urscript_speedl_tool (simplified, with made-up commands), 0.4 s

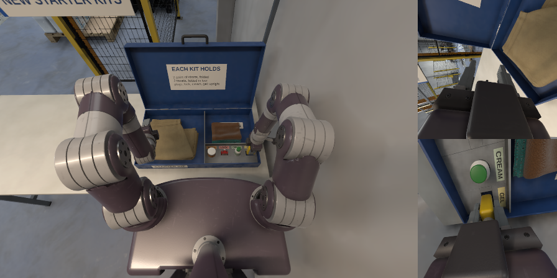R 238 861 387, 0 100 -1, -1 1 100, 30. L -284 676 423, -22 49 84, 12 87 -48, 51. Base. Head 0 62. Camera 1745, 0 88 47, 100 0 0

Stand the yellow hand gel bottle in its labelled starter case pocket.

right: speedl(in_tool([0.000, 0.002, 0.016, 0.00, 0.00, 0.00]), a=5)
right: rq_move(194)
left: speedl(in_tool([0.000, 0.000, 0.000, 0.00, 0.00, 0.00]), a=5)
left: rq_move(117)
set_base([0.000, 0.000, 0.000])
set_head([0.00, 0.00])
